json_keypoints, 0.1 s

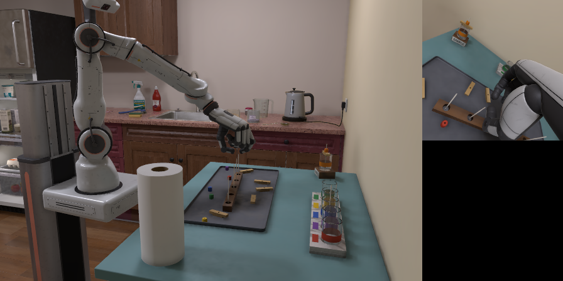R 506 276 132, 9 1 -100, 99 11 9, 5, tips 24 48 154, 26 86 156, 9 62 105, -14 57 94, -31 56 84. Base. Camera 938 -971 486, -39 89 -22, 92 40 0
{"arm": {"points": [495.0, 274.7, 251.3, 493.6, 274.6, 130.6, 518.3, 277.4, 132.9], "thumb": [24.1, 47.8, 154.0], "index": [25.5, 86.4, 156.3], "middle": [8.8, 61.9, 104.9], "ring": [-13.9, 57.4, 93.8], "little": [-30.6, 55.5, 84.2]}, "base": [0.0, 0.0, 0.000]}

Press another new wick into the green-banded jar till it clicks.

{"arm": {"points": [494.9, 275.3, 245.9, 493.4, 275.3, 125.3, 518.0, 278.1, 127.5], "thumb": [24.2, 47.4, 154.0], "index": [25.1, 86.2, 155.9], "middle": [8.7, 62.6, 104.5], "ring": [-13.9, 57.4, 94.0], "little": [-30.1, 55.6, 84.0]}, "base": [-0.1, 0.1, 0.000]}
